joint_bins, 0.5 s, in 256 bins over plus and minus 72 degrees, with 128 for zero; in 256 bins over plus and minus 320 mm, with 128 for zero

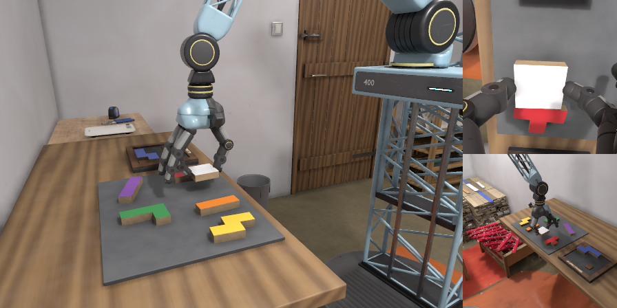R joints 10 43 -2 109 3 27 -11, 682 -122 69, 2 0 -100, 100 -4 2, 58, tips 0 -42 176, 30 95 176, 0 39 178, -30 96 176. Torso joints 579. Camera 989 606 357, -45 -84 -31, -88 48 -2

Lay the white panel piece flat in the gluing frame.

134 129 113 122 146 135 160 72 128 128 128 128 128 128 128 128 128 128 127 128 128
